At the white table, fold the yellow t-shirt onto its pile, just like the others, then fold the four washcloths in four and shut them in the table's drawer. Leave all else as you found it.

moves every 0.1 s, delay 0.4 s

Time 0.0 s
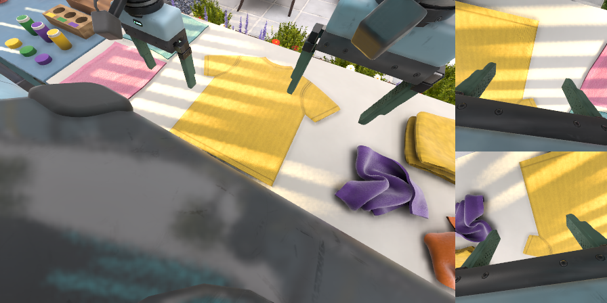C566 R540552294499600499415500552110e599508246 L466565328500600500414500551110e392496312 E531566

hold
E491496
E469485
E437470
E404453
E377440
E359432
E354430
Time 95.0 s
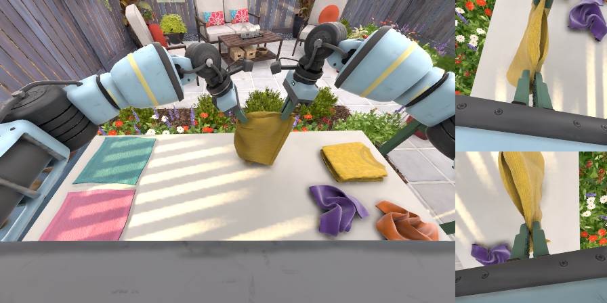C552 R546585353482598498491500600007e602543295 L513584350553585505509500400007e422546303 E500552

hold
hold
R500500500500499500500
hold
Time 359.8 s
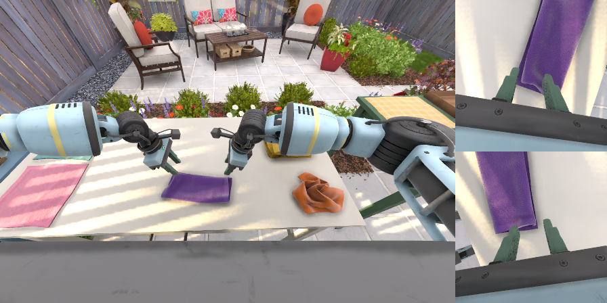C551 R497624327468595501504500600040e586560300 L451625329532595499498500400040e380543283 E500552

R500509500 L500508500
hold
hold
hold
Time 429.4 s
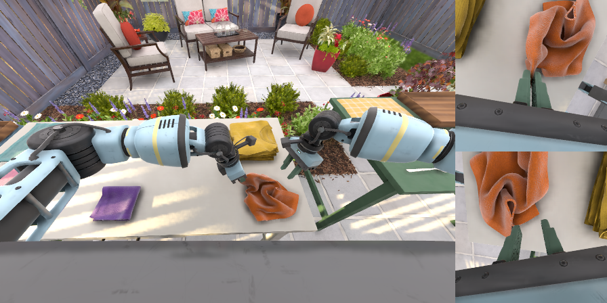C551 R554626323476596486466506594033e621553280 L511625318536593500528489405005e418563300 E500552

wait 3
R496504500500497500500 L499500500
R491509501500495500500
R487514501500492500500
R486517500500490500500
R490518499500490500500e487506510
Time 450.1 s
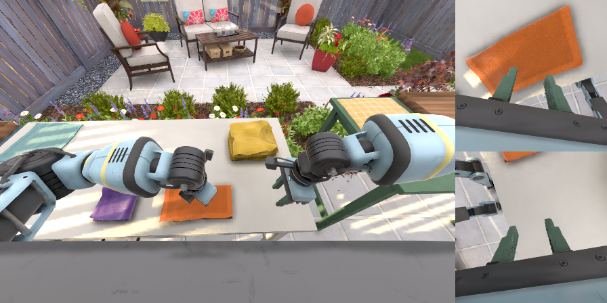C551 R541617299479598500500500600045e623537278 L479623301495599512585510449045e408573293 E500552

R517497506 L524506502498483502500
R513499504 L519509501498483501500e524502503
R509498503 L515509501499484501500e518496504
R505499502 L510513500499488501500e514499501
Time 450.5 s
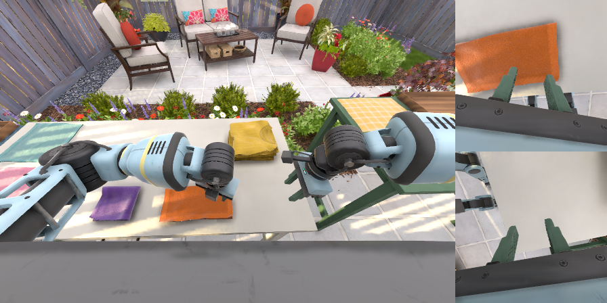C552 R550615302479598500500500600045e629537271 L492625302490599506595512472045e422573297 E500552

L506516500499493501500
L503517500500497501500
R500500500 L502515500
L501509500
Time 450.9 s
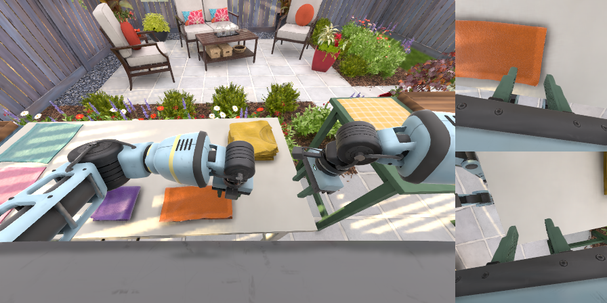C551 R556614303479598500500500600045e631537268 L500629303486599501599514496045e431573298 E500552

hold
hold
hold
L499503500
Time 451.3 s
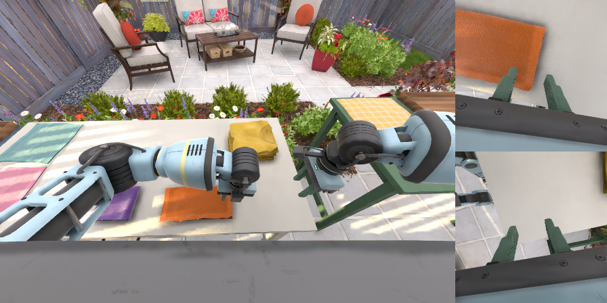C551 R556614304479598500500500600045e631537268 L501636303485599500599515500045e433576297 E500552

L499507500
L498511500
L498513499
L499513499
L500511500
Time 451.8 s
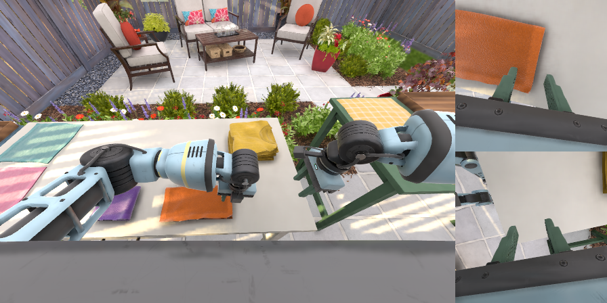C551 R556614304479598500500500600045e631537268 L501637303485599500599515500045e433577297 E500552

L501509500
L500506500500500500496
L498503500
L496501500500500500494
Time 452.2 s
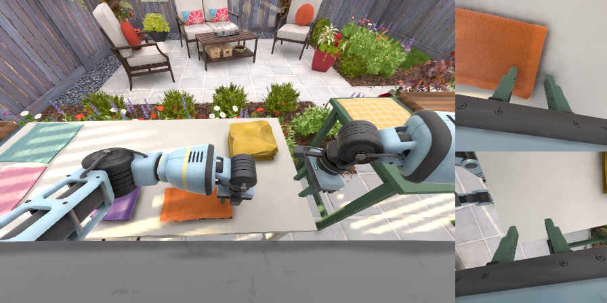C551 R556614304479598500500500600045e631537268 L500642303485599500599515500045e433580296 E500552

L496501500500500500495
L496501500500500500494
L496501500500500500495
L496501500500500500494
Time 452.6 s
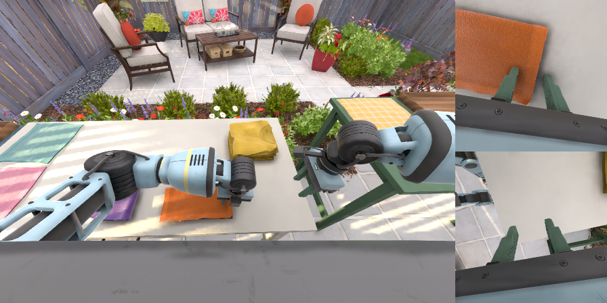C551 R556614304479598500500500600045e631537268 L500645303485599500599515500039e432580296 E500552

L497501500
L497501500500500500494
L497502500
L497502500500500500494
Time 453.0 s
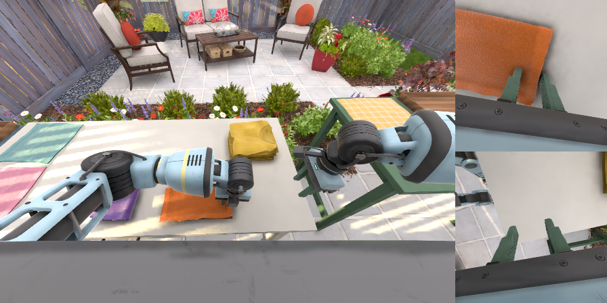C551 R556614304479598500500500600045e631537268 L498645303485599500599515500027e430580296 E500552

L496502500
L496503500
L496503500
hold
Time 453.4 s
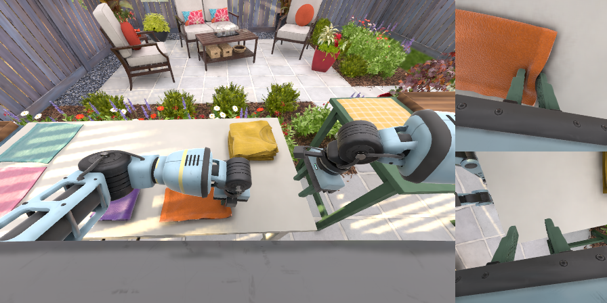C551 R556614304479598500500500600045e631537268 L497645303485599500599515500017e429580296 E500552

hold
L499502500499500500494
hold
L499503501500499500496
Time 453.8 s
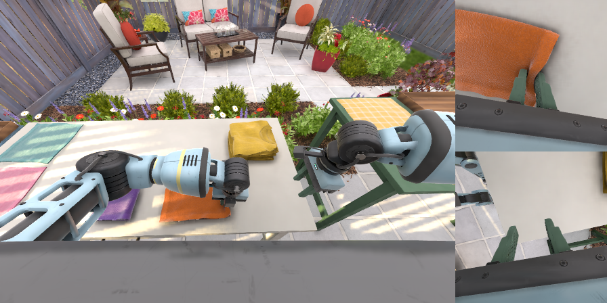C551 R556614304479598500500500600045e631537268 L496645303485599500599515500016e428580295 E500552

hold
L500503500500500500500
hold
L500503501500500500496
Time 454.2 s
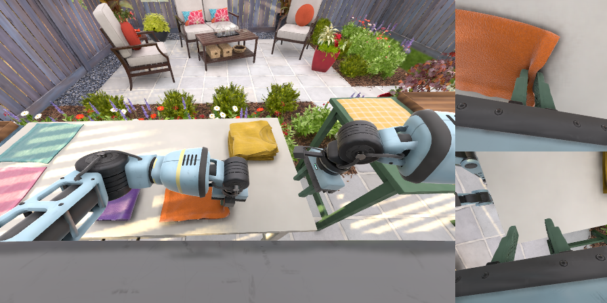C551 R556614304479598500500500600045e631537268 L496645303485599500599515500011e428580295 E500552

hold
L500503500
hold
L500503500500500499497
L500503500500500499497
L500502500500500500497
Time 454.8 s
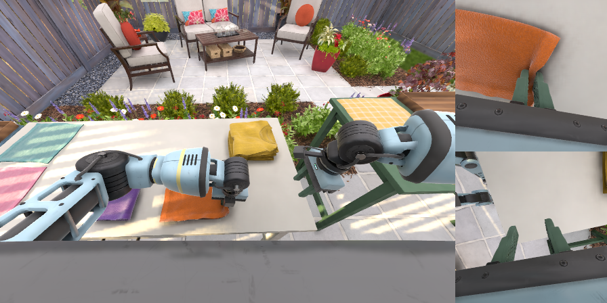C551 R556614304479598500500500600045e631537268 L496645303485599500599515500010e428580296 E500552

L499498500500500500500
L498492501500500499497
L496484501
L494478500500500498497
L491477500500500498500
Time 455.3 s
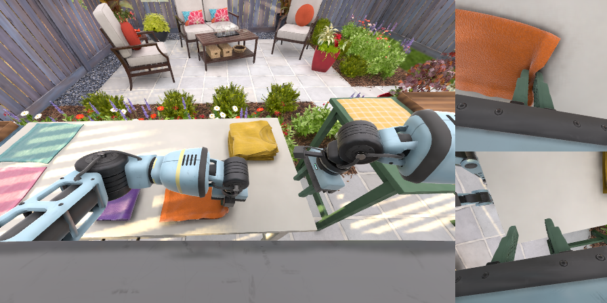C551 R556614304479598500500500600045e631537268 L496644303485599500599515500010e428580296 E500552

L488478500500500498500
L489482500500500498500
L491487500500500498497
L495494500500500500504
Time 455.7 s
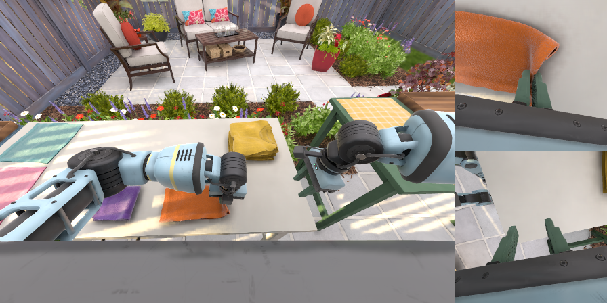C551 R556614304479598500500500600045e631537268 L493637303487599500599513500006e423576296 E500552

L499498500500500500504
hold
hold
hold
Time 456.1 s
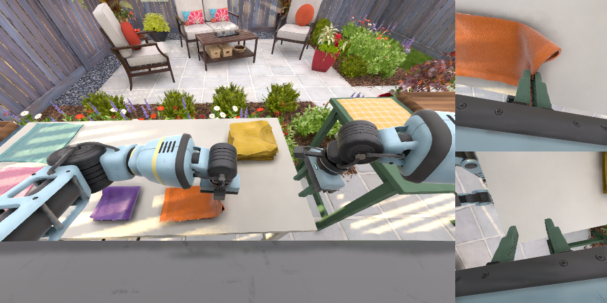C551 R556614304479598500500500600045e631537268 L489630303490599500599510500005e418574297 E500552

hold
L496495500500500499500
L492489499500500498500
L487484498500500497500
L483482497499500496500
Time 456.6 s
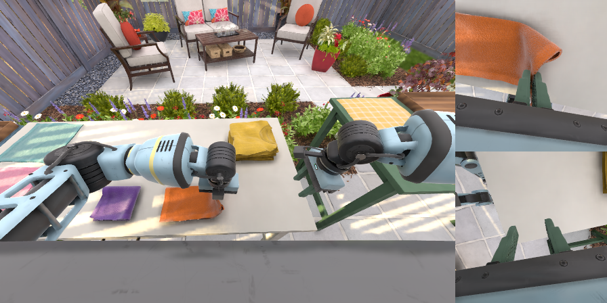C551 R556614304479598500500500600045e631537268 L489630303490599500599510500005e418574297 E500552

L481483497499500495500
L480486498500500495500
L480492499500500495500
L479497500500500494500
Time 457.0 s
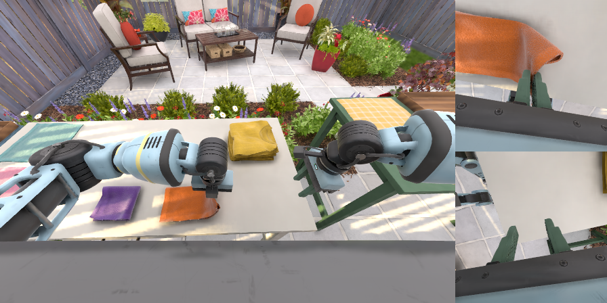C551 R556614304479598500500500600045e631537268 L484624302494600500600506500005e411571295 E500552

L477500500500500493500
L476500500500500492500
L476501499499500491500
L476502500500500491500
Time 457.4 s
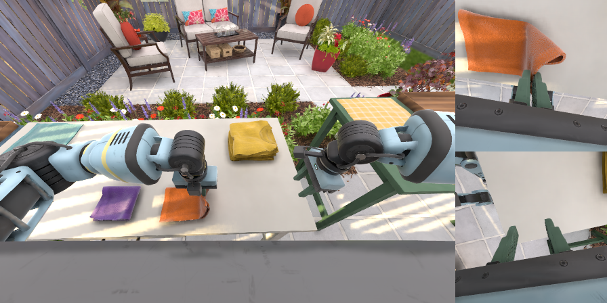C551 R556614304479598500500500600045e631537268 L475620301502600500600498500005e398569290 E500552

L478504500500500492500
L479506500500500493500
L480509500500500493500e476495476
L481512500500500493500
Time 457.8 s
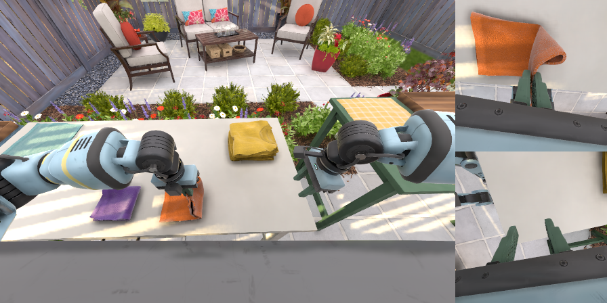C551 R556614304479598500500500600045e631537268 L464620301515599500599485500005e383569279 E500552

L482514500500500493500
L483515500500500493500
L485514500500500494500
L487513500500500495500
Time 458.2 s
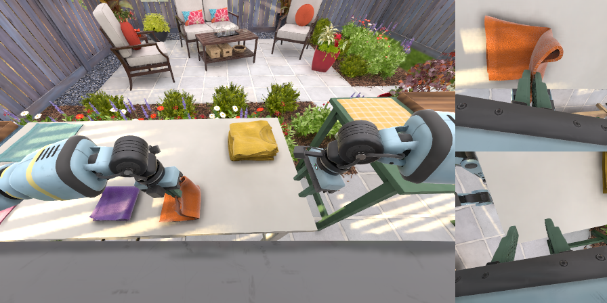C551 R556614303479598500500500600045e632537268 L456623301525597500597475500005e372567269 E500552

L489513500500500496500
L490514500500500496500
L490513500500500496500
L491513500499500497500
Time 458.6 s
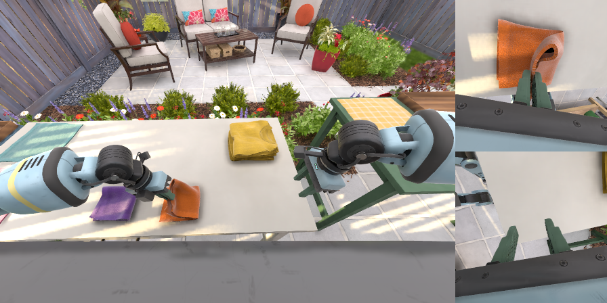C551 R556614304479598500500500600045e632537268 L449629301534594500594466500005e366567260 E500552

L494510500500500498500
L497508500500500498500
hold
hold
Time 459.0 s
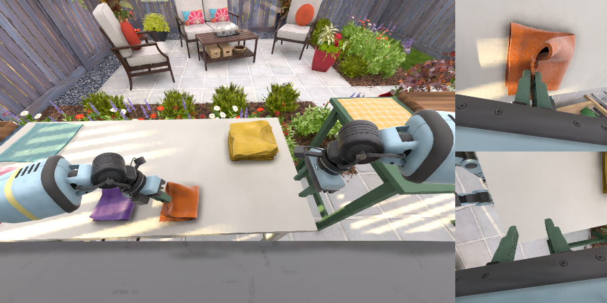C551 R556614304479598500500500600045e632537268 L444635301539592500592461500005e364567255 E500552

L500500500
hold
hold
L500503499500500499500
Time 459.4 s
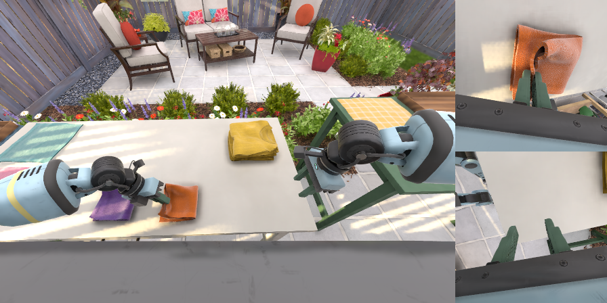C551 R556614304479598500500500600045e632537268 L443637301541591500591459500005e364567254 E500552

L499506499500500498510
L498505499500500498506
L497501500500500499511
L496498500
L495498500500500500520
L494497500
L494497500500500500511
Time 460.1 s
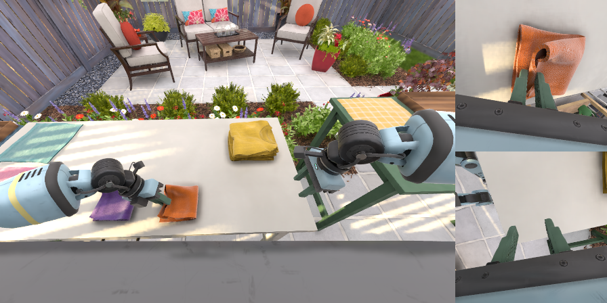C551 R556614304479598500500500600045e632537268 L443639301543590500590457500012e363568253 E500552

L493497500
L491497501500500501503
L489496501
L489494500500500502500
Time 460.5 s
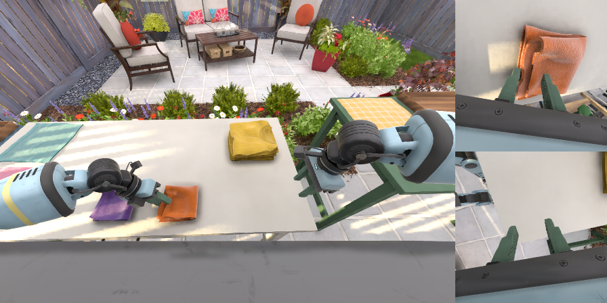C551 R556614304479598500500500600045e631537268 L441638301543590500590457500041e362566252 E500552

L492488500500500504500
L495482500500500506500
L497479500500500507500
L497480500500500507500
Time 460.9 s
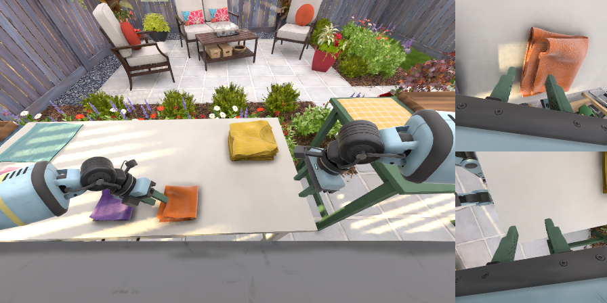C551 R556614304479598500500500600045e631537268 L437636301542591500591458501050e361564249 E500552

L498487500
hold
hold
L500500500500500501500
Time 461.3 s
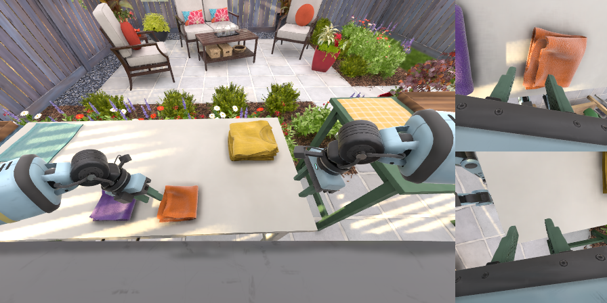C551 R556614304479598500500500600045e631537268 L434628301533594500594467501050e360561250 E500552

hold
hold
R495501503 L500500503501504500500
R489502506 L501500507502508500500
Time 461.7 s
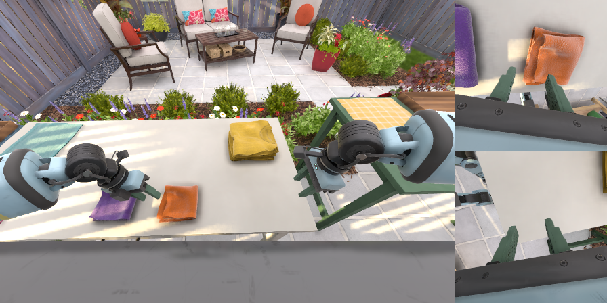C551 R556614304479598500500500600045e632537268 L434626301531595500595469501050e360561251 E500552

R484502510 L502500510503512500500
R480502513499500501500e483496521 L502499512504515500497e505499511
R477503513 L502499514504516500500
R477502513499500500497 L502499514504516500500
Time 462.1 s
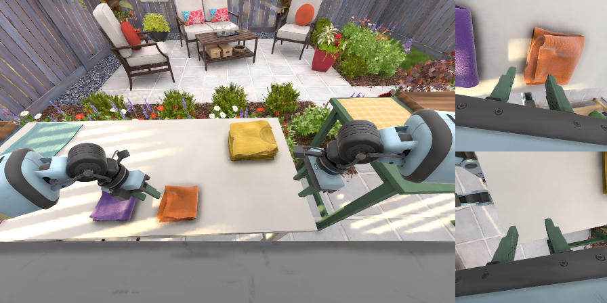C551 R554614304479598500499500600045e630537270 L434626302530595500595470496050e361561252 E500552

R477503513 L502499513504516500500
R477502514500500501500 L502498514504516500497
R478502513 L502499514504516500500
R478503513 L502499514505517500500
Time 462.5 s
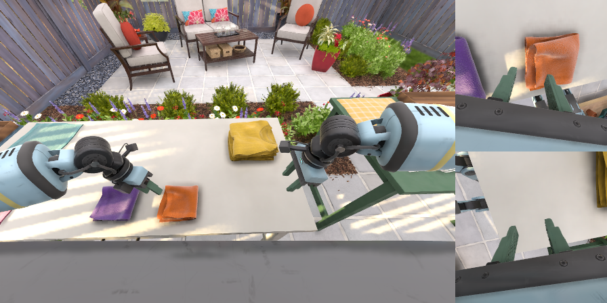C551 R546615310479598499499501600045e622537280 L435626307530595498592470474047e363562257 E500552

R477503513499500501500 L503499514505517500500
R477502513499500501497 L502499514504516500500
R478502513e479500514 L502499514504516500500
R477502514e477499514 L502499513505516501496
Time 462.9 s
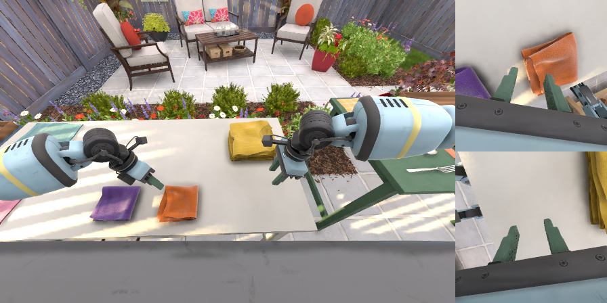C551 R536617316478598498499502600042e613538288 L436625313530595497582473450044e366563262 E500552

R477502514500500500500 L502499513505516501500
R478503513 L502499514504516500496
R478503513 L503499514504516500500
R477502514499500501497 L502499514505517500500
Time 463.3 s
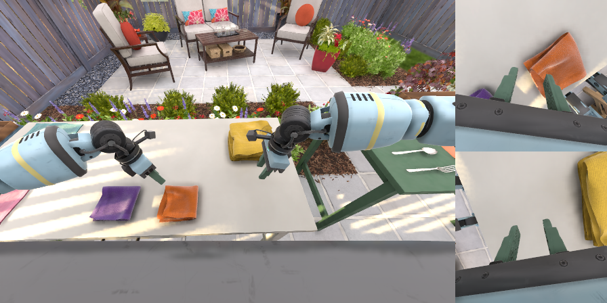C551 R526618321477597497499503600039e603538294 L437625319529596496567477429044e369564266 E500552

R477502514 L502499514505517500500
R478503513 L502498514504516500497
R478503513 L502498514504516500500
R477503513 L502499514504516500500
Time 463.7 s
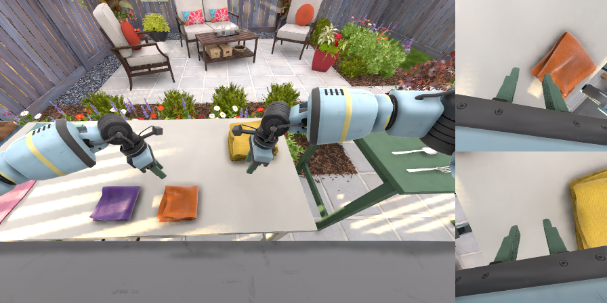C551 R516619327477597496499503600039e593541299 L438625325527596495547482414039e373565271 E500552

R477502513499500501500 L502500513505516501500
R478502513 L502499513505516501500
R482502511500501501497 L502499511503513500500
R488501507 L502499508502509500497
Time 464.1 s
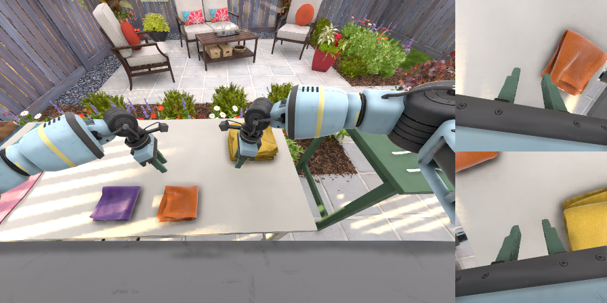C551 R506620333477597496499504600036e582544302 L439624331526596495524488404036e377565275 E500552

R494501504500500500500 L501500504502505500500
L500500501
R500500500
hold
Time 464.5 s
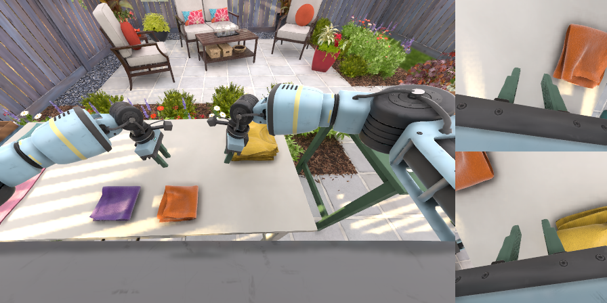C551 R497621338476597495500505600033e574546304 L440624336525597494503493400036e380565279 E500552

hold
hold
hold
B500502500
B500504500
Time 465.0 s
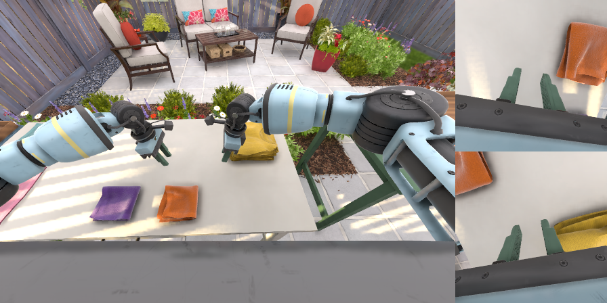C551 R496621339476597494500506600033e573546304 L440624337524597495500495400033e380565279 E500552

B500505500
B500507500
B500509500
B500511500
B500513500
B500514500
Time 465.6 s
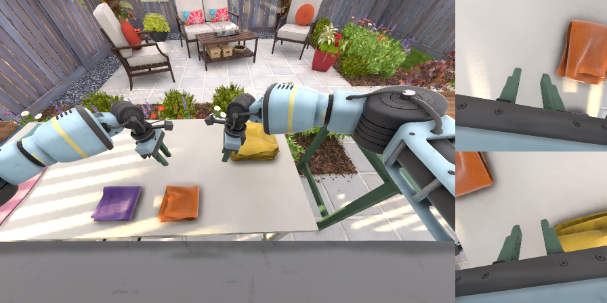C551 R497621339476597495500506600033e573546304 L440624337524597495500495400033e380565279 E500552

B500516500
B500517500
B500519500
B500521500
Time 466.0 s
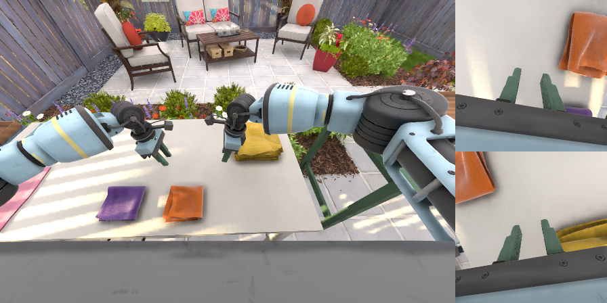C551 R496621339476597495500506600033e573546304 L440624337524597495500495400033e379565279 E500552

B500522500
B500523500
B500525500
B500527500
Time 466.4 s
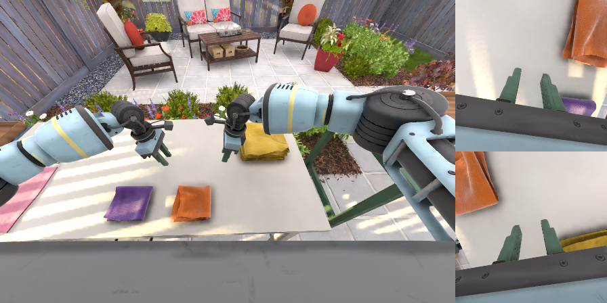C551 R496621339476597495500506600033e572546304 L439623337524597495500495400033e379565279 E500552

B500528500
B500529499
B500531499
B500532500
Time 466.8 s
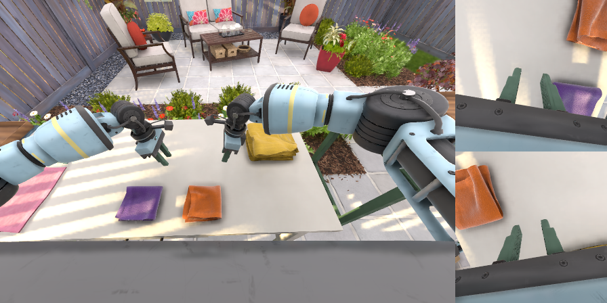C551 R496621339476597495499506600033e572546304 L439623337524597495500495400033e378565279 E500552

B500533500
B500533500
B500535500
B500536500
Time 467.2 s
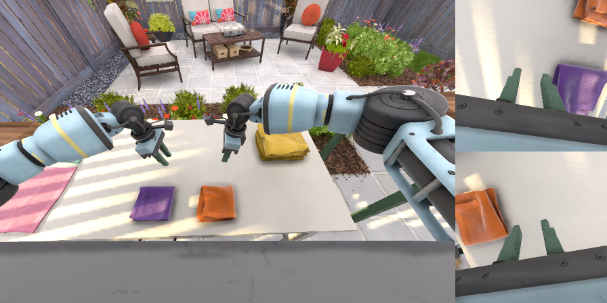C551 R496621339476597494499506600033e571546304 L439623337524597495500495400033e378565278 E500552

B500537500
B500537500
B500537500
B500538500
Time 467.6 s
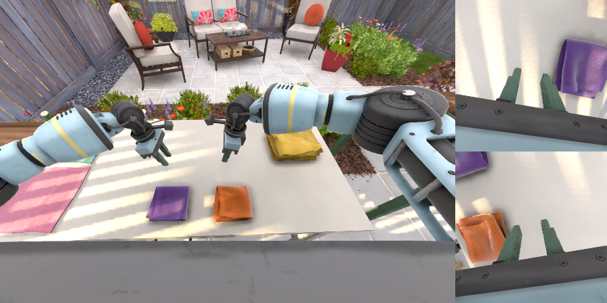C551 R496621339476597495500506600033e571546304 L439623337524597495500495400033e378565279 E500552

B500539500
B500540500
B500541500
B500540500
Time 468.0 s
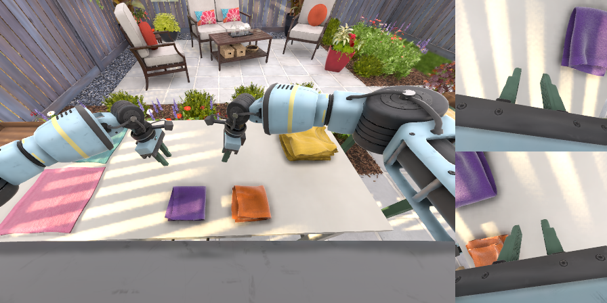C551 R496621339476597495500506600033e571546304 L439623337524597495500495400033e378565279 E500552

B500540499
B500541499
B500541500
B500541500
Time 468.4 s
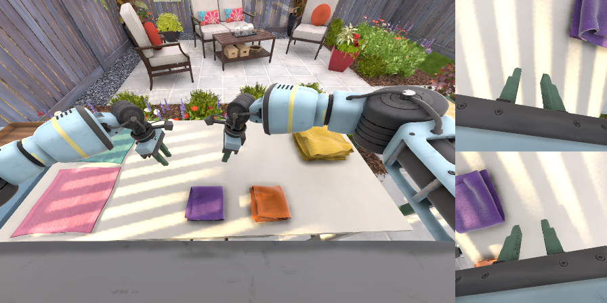C551 R497621339476597495500506600033e571546304 L440624337524597495500495400033e378565279 E500552

B500541500
B500540500
B500540500
B500540500
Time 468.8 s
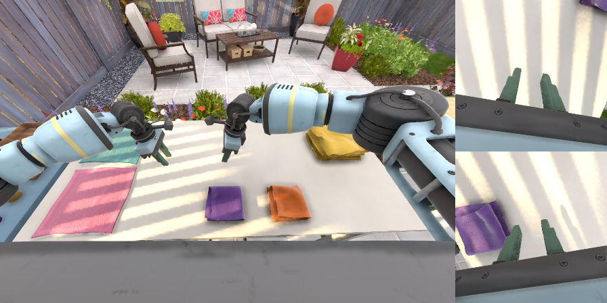C551 R497621339476597495500506600033e571546304 L440624337524597495500495400033e378565279 E500552

B500540500
B500539500
B500539500
B500538500
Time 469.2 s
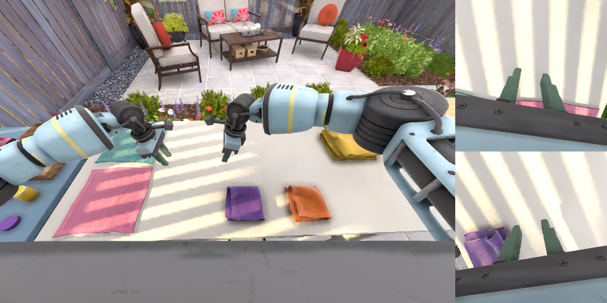C551 R496621339476597495500506600033e571546304 L439623337524597495500495400033e378565279 E500552

B500537500
B500536500
B500535499
B500534499
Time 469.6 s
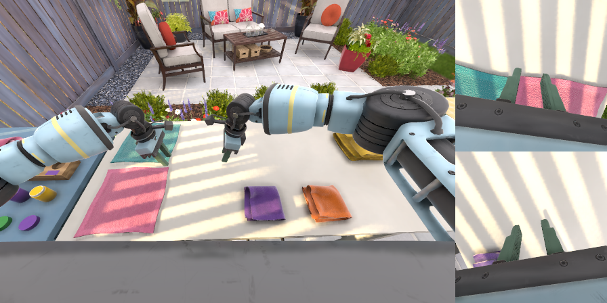C551 R496621339476597495500506600033e571546304 L440623337524597495500495400033e378565279 E500552

B500533500
B500532500
B500531500
B500530500
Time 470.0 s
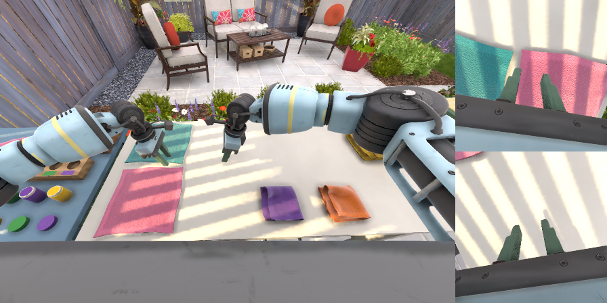C551 R497621339476597495500506600033e572546304 L440624337524597495500495400033e378565279 E500552

B500529500
B500528500
B500526500
B500524500
